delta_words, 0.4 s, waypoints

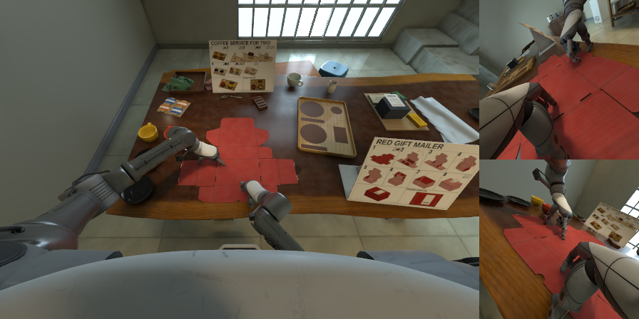R 25 750 281, -23 97 4, -38 -13 91, 29, tips 14 19 121, 17 80 123, 7 47 80, -11 44 71. L -138 743 447, 1 100 0, -100 1 0, 76, tips 8 13 132, 14 -110 135, 7 -47 80, -11 -44 72. Base. Head 0 57. Camera 757, 0 84 54, 100 0 0

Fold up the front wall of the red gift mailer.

R up 18 away 4 tipaway 0 close 4t501504501i499500500m499500500r500500500 L left 4 down 8 near 1 tipleft 1 close 15t501497500i503512503m500500500r500500500 E501500
